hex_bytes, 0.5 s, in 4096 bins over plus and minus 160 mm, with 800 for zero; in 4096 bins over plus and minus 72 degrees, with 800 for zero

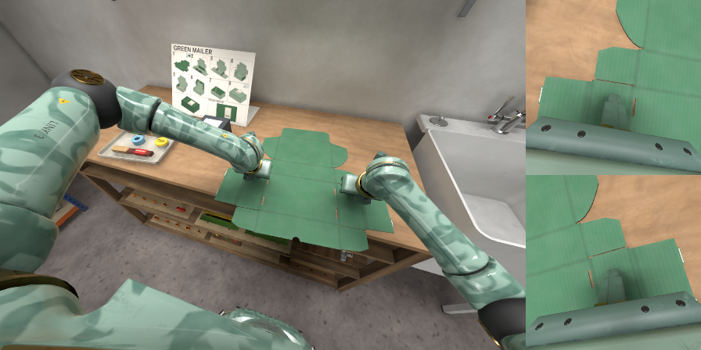R 287 477 325, 10 89 43, 97 1 -25, 0. L -20 477 401, 11 90 42, 96 0 -26, 0. Base. Head 17 50. Camera 1295, 0 77 64, 100 0 0

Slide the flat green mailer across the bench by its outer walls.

58484B6E17BB80288DFFF7168317A07C9802870FD8800800800800800
